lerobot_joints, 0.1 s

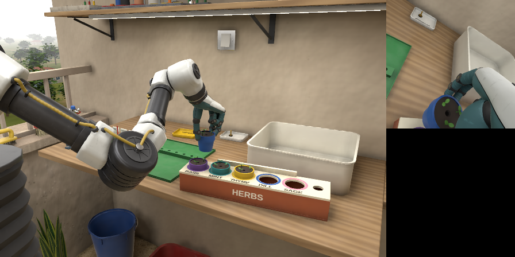R joints 17 50 104 31 -85 36, 484 -498 162, 0 1 -100, 88 -48 -1, 52, tips 15 10 124, 24 76 125, 6 78 125, -10 43 56, -22 42 51. Torso joints 402. Base. Camera -395 -735 479, 90 29 -31, 30 -95 -1
{"j1.pos": 16.9, "j2.pos": 49.7, "j3.pos": 103.7, "j4.pos": 31.4, "j5.pos": -85.3, "j6.pos": 35.9, "grip.pos": 54, "thumb_x.pos": 15.1, "thumb_y.pos": 10.3, "thumb_z.pos": 124.5, "index_x.pos": 24.3, "index_y.pos": 76.5, "index_z.pos": 125.5, "middle_x.pos": 6.2, "middle_y.pos": 77.8, "middle_z.pos": 124.9, "ring_x.pos": -10.0, "ring_y.pos": 43.2, "ring_z.pos": 55.6, "little_x.pos": -21.9, "little_y.pos": 41.8, "little_z.pos": 51.0, "t1.pos": 401.9, "forward.pos": 0.0, "left.pos": 0.0, "turn_left.pos": 0.0}

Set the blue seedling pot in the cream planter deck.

{"j1.pos": 15.5, "j2.pos": 54.9, "j3.pos": 100.6, "j4.pos": 30.8, "j5.pos": -84.7, "j6.pos": 44.2, "grip.pos": 38, "thumb_x.pos": 15.6, "thumb_y.pos": 19.8, "thumb_z.pos": 124.0, "index_x.pos": 23.7, "index_y.pos": 71.1, "index_z.pos": 125.0, "middle_x.pos": 6.3, "middle_y.pos": 74.2, "middle_z.pos": 124.5, "ring_x.pos": -10.3, "ring_y.pos": 42.6, "ring_z.pos": 55.7, "little_x.pos": -21.2, "little_y.pos": 41.0, "little_z.pos": 50.9, "t1.pos": 401.9, "forward.pos": -0.2, "left.pos": 0.0, "turn_left.pos": 0.0}
